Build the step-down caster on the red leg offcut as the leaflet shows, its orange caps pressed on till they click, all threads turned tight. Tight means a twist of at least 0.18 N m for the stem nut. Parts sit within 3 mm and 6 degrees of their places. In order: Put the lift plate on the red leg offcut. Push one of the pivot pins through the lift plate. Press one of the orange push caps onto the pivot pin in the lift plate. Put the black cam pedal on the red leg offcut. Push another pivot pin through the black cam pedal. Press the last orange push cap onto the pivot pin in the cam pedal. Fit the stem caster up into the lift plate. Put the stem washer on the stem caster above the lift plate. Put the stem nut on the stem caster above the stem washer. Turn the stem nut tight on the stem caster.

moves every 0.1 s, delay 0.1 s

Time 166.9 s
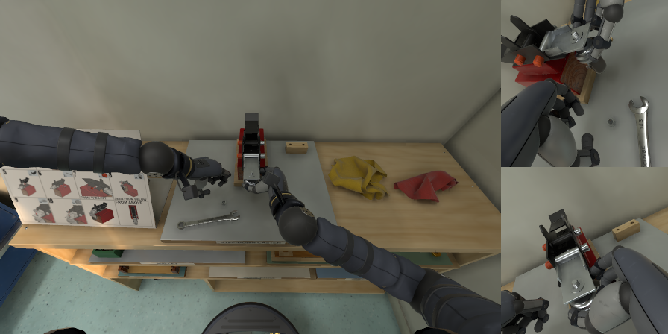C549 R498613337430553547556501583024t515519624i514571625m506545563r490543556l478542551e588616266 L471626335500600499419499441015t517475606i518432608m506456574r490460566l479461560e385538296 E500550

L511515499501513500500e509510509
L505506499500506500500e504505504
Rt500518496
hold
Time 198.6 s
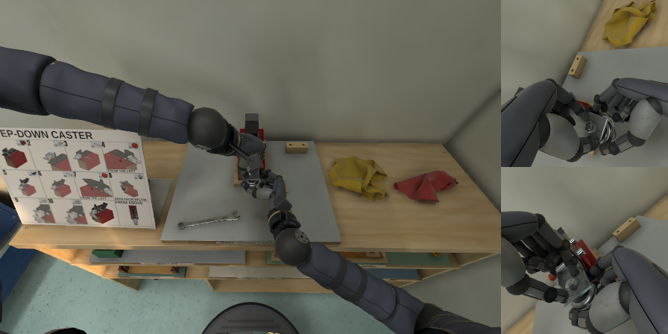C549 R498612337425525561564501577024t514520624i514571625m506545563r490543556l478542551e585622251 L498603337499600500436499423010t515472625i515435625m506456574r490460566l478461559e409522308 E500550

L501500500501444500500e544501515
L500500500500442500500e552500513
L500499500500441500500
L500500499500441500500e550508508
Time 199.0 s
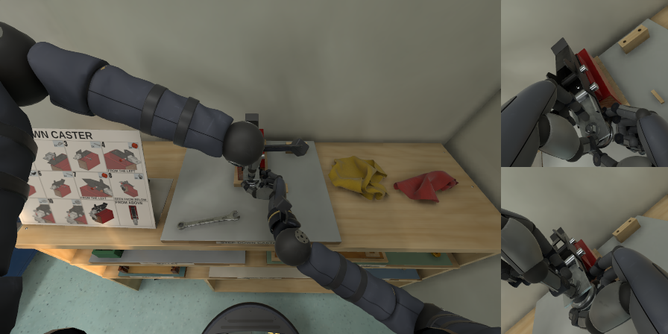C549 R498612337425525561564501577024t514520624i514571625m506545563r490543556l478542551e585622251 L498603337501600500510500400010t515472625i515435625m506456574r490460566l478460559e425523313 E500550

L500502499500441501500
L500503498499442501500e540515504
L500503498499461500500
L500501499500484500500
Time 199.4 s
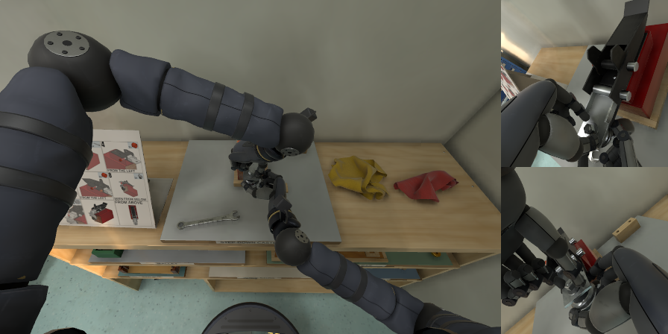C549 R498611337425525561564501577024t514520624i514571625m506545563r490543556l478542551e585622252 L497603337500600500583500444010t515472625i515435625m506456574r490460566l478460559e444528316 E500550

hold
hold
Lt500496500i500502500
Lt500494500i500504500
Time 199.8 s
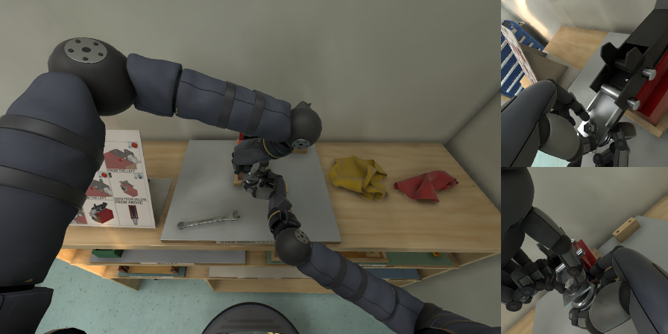C549 R498611337425525561564501577024t514520624i514571625m506545563r490543556l478542551e585622252 L498603337500600500590500456010t515472625i515435625m506456574r490460566l478460559e446529316 E500550

Lt500494499i500504500
Rt503518497i503482496 L500500499t499494499i500505500
Lt500499500i501505500
Lt500499500i500501500
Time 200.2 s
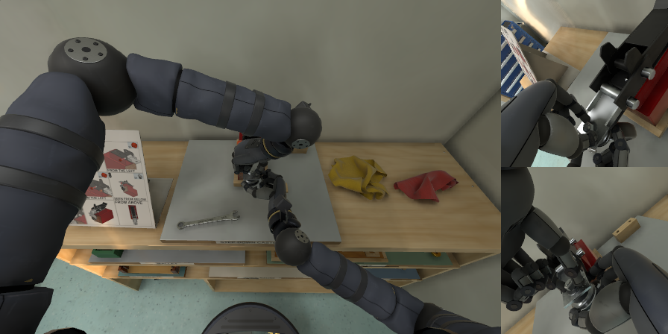C549 R498611337425525561564501577024t514520624i514571625m506545563r490543556l478542551e585622252 L498603337500600500590500456004t515467625i516439625m506456574r490460566l478460559e446529316 E500550

Lt501493498i501506498m500500499
Lt501487496i501510496m500500497r500500497l501500498
L500500500500502500500t501485495i502513495
L500500500500519500500m500500497r500500497l501499497
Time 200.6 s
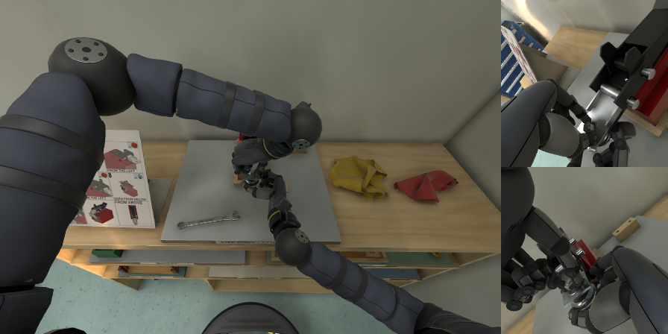C549 R498611336425525561564501577024t514520624i514572625m506545563r490543556l478542551e585622251 L498604337500600500590500456002t515466624i516441625m506456573r490460565l478460559e446529316 E500550

L500500500499541500500t501485495i502513495m500500497r500500497
L499500499499553500500m500500497l501500498e467486496
L499500499500556500500m500500497r500500497l500500498
L500500499500556500500e455492493
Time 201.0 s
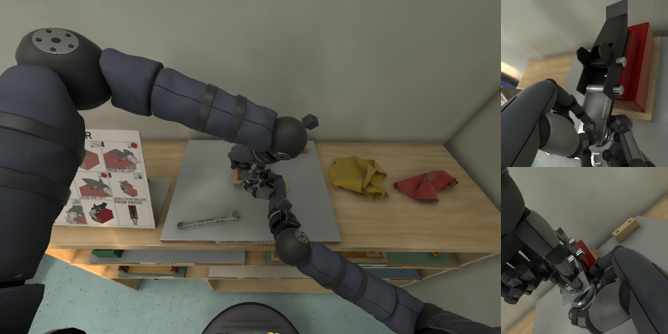C549 R498611337425525561564501577024t514520624i514572625m506545563r490543556l478542551e585622252 L498604337500600499557499418001t516465624i516441625m506456569r490460561l479460556e437526315 E500550

L500500499500556500500i502513496m500500497r500499497l500500498e452495490
L500500499500556499500
L500500499500555499500m500500497r500499498l500499498e455501486
L500501500500548499500
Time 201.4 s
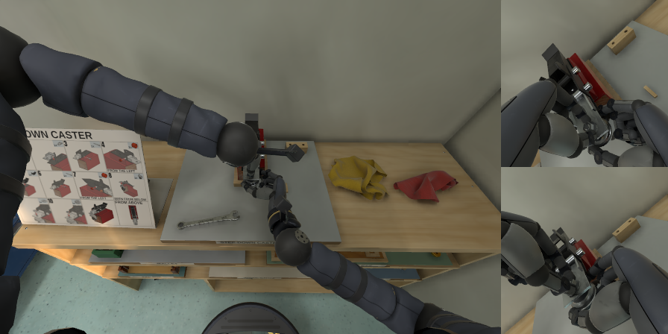C549 R498612337425525561564501577024t514520624i514572625m506545563r490543556l478542551e585622251 L498604337499600500476499403001t516465624i516441625m506456566r490460558l479460553e417524311 E500550

L500501500499540499500m500499497r500499499l500499498e483490489
L500501500499535500500
L500501500500532500500
L500501500500528499500r499499499
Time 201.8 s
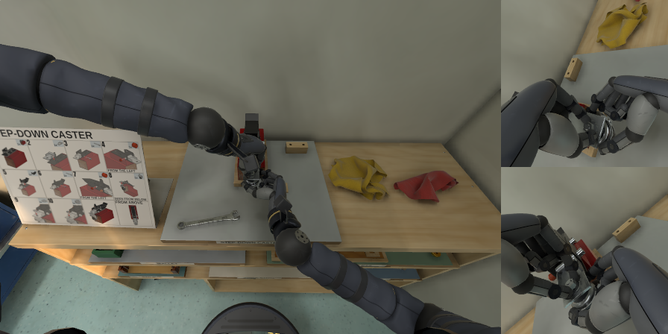C549 R498612336425525561564501577024t514520624i514572625m506545563r490543556l478542551e585622251 L498604336499600500427499432002t516465624i516441625m506455563r490459557l478459551e408520307 E500550

L500500500500526500500e491520503
L501500500500526500500e484538505
L500501500499528500500e487546506
L500501500500533500500
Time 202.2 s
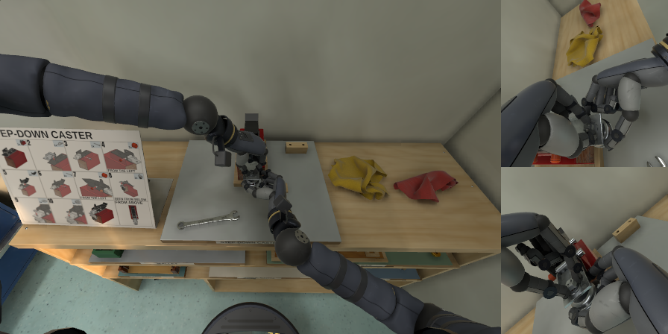C549 R498612337425525562564501577023t514520624i514572625m506545563r490543556l478542551e585622252 L498604337500600500404500472002t516465624i516441625m506455562r490458556l478458551e404527307 E500550

L500500500500537500500
L501500499500542500500
L501501499500549500500e529523514
L500501499500554500500
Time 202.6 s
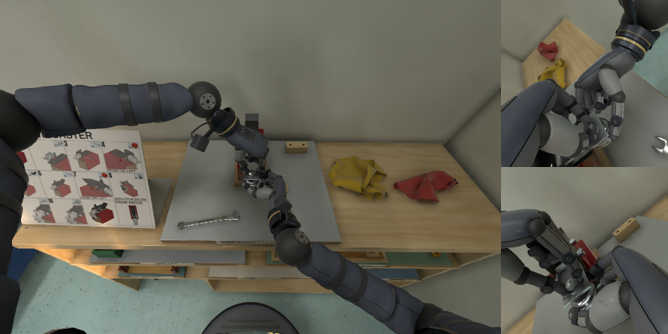C549 R498612337425525562564501577024t514520624i514572625m506545563r490543556l478542551e585622251 L498604337500600500403500525002t516465624i516441625m506455562r490458556l478458551e406544311 E500550

L500500499500556500500e550510517
L501500499500557501500
L501500499501557501500e555499510
L500500499501548501500
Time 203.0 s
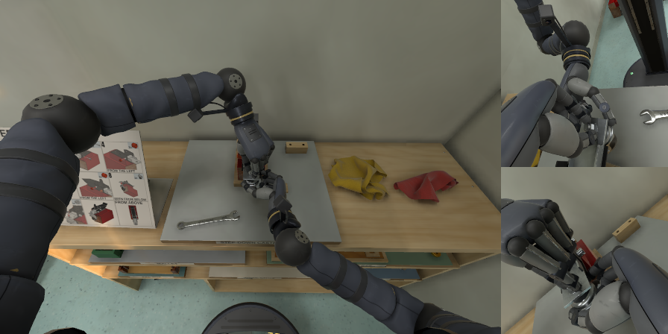C549 R498612336425525562564501577024t514520624i514572625m506545563r490543556l478542551e585622251 L498604336501600499452501588002t516465624i516441625m506455562r490458556l478458551e425549317 E500550

L500500500500526501500
L500500500500508501500
L499500499501502501500t498486495r500499500
hold
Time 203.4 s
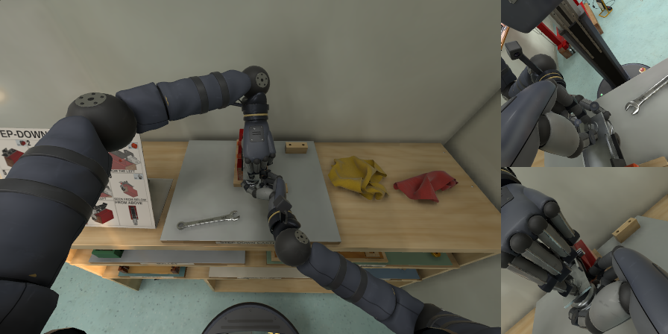C549 R498612336425525561564501577024t514520624i514572625m506545563r490543556l478542551e585622251 L498604336501600498494502600002t517465624i516441625m506455562r490458556l478458551e436549318 E500550

L500500500501500501500
L500500500501499501500t500491497i502508497
L500499500501497500500t501499500i500501500
L500498500500493500500t501501500i500499500
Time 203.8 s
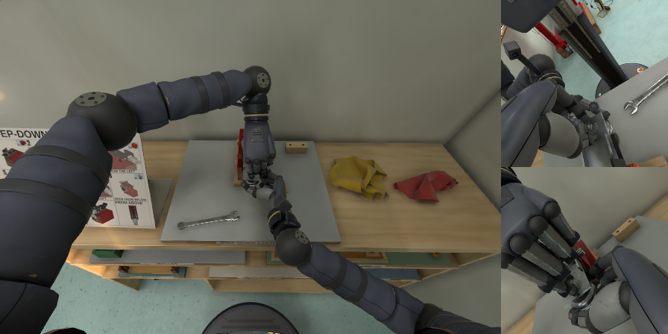C549 R498612336425525562564501577024t514520624i514572625m506545563r490543556l478542551e585622251 L498604336500600499494501600002t515465624i516441625m506455562r490457556l478458551e437549318 E500550

L500497499500483500500t500502500i499498500
L500497499500471500500t500503500i499497500e472498497
L499498500501456500500t500504500i499496500
L499499500501446500500e449496490
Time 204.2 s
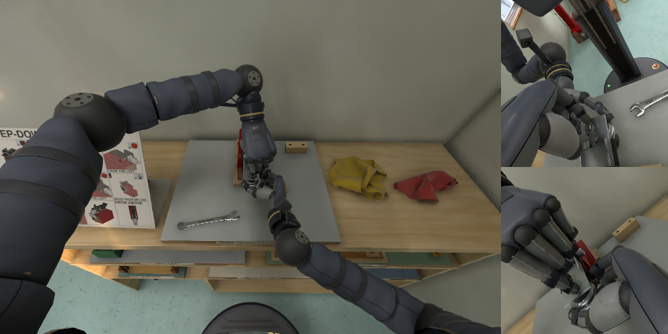C549 R498612336425525561564501577024t514520624i514572625m506545563r490543556l478542551e585622251 L498603336500600500469500595006t516468625i515439626m506455562r490457556l478458551e430548318 E500550

L499499499500442499500m500500502r500501502l500501501e447490485
L500499499500443499500m500502507r500504504l501502505
L500500500500448499500m500501504r500501505l500501504
L501499500500453499500m500501506r500501503l500501503e476468486
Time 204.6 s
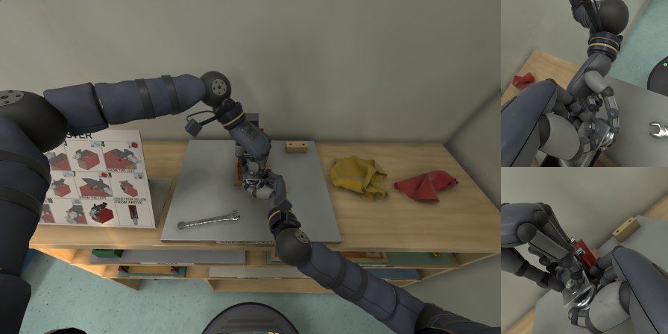C549 R498611337425525561564501577024t515520624i514572625m506545563r490543556l478542551e585622252 L498603337499600500409499541010t516471625i515435626m507456565r490459558l478460552e409544312 E500550

L501499499500460499500m500499504r500500502l500500502
L500499499500468500500m500499504r500500502e498462492
L500500499500472500500t499500500m500500502r500500502l501500502
L500499500500473500500m500500502r500500502e508469495
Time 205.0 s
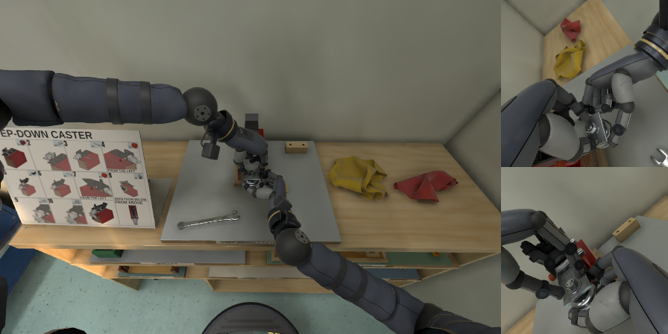C549 R498611337425525561564501577024t515520624i514572625m506545563r490543556l478542551e585622251 L498603337500600500401500488010t516471625i515435626m507456571r490460562l478460556e403531308 E500550

L500500499500473500500r500500502l500500502e507482497
L500500499500472500500m500500502r500500502l500500502
L500500500500471500500r500500502
L501499501500471500500
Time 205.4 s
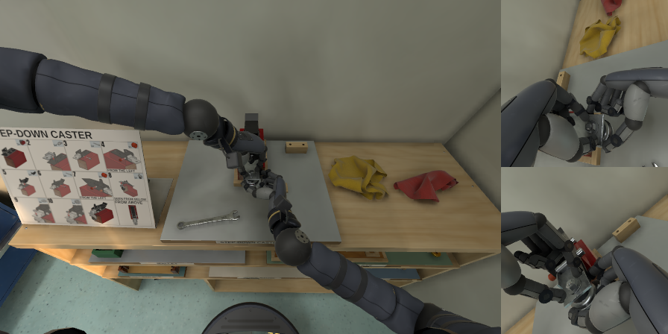C549 R498611336425525561564501577024t515520624i514572625m506545563r490543556l478542551e585622252 L498603336500600500413499450010t515471625i515435626m507456573r490460564l478460558e406521306 E500550

L501499501500468500500
L500500500500459500500
L500500500500450500500e535500513
L501499500501445500500
